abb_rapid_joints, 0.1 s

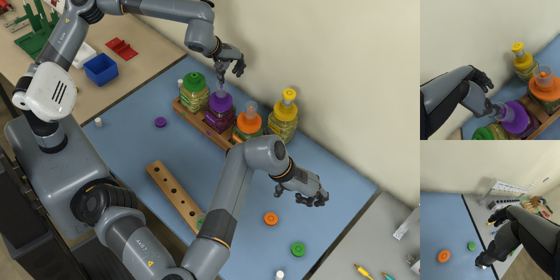R joints 131 113 -121 129 71 -85 82, 500 -420 250, -1 -1 -100, 71 -70 0, 85, tips 17 -4 124, 28 97 125, 6 98 124, -13 40 66. L joints 116 53 -94 84 -89 67 -123, 616 22 254, 0 -1 -100, -100 -1 0, 44, tips 19 -16 125, 26 -76 125, 6 -76 124, -13 -40 66. Torso joints 548. Base. Camera -1 -706 1207, 35 47 -81, 81 -58 1
T_ROB_R: MoveAbsJ [131.1,112.6,-120.6,128.6,71.4,-85.3,81.6], vmax, fine, tool0;
T_ROB_R: g_MoveTo 85.3;
T_ROB_R: Set_thumb [16.8,-4.2,123.6];
T_ROB_R: Set_index [28.2,97.4,125.2];
T_ROB_R: Set_middle [5.6,97.7,124.4];
T_ROB_R: Set_ring [-13.1,40.2,66.4];
T_ROB_L: MoveAbsJ [115.8,53.0,-94.2,83.7,-89.3,67.3,-122.6], vmax, fine, tool0;
T_ROB_L: g_MoveTo 43.5;
T_ROB_L: Set_thumb [18.8,-15.6,125.3];
T_ROB_L: Set_index [26.2,-75.7,124.9];
T_ROB_L: Set_middle [5.6,-75.5,124.3];
T_ROB_L: Set_ring [-13.1,-39.9,66.4];
Set_torso [548.3];
Set_base [0.0,0.0,0.0];

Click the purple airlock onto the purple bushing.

T_ROB_R: MoveAbsJ [131.1,112.6,-120.6,128.6,71.3,-85.2,81.6], vmax, fine, tool0;
T_ROB_R: Set_thumb [16.9,-4.2,123.6];
T_ROB_R: Set_index [27.8,96.7,125.2];
T_ROB_R: Set_middle [5.6,97.9,124.4];
T_ROB_R: Set_ring [-13.2,40.0,65.9];
T_ROB_L: MoveAbsJ [116.7,54.1,-93.9,86.3,-89.7,68.0,-120.9], vmax, fine, tool0;
T_ROB_L: g_MoveTo 41.6;
T_ROB_L: Set_thumb [16.8,-17.7,124.2];
T_ROB_L: Set_index [26.5,-75.8,124.4];
T_ROB_L: Set_middle [5.6,-75.9,124.3];
T_ROB_L: Set_ring [-13.3,-40.6,65.7];
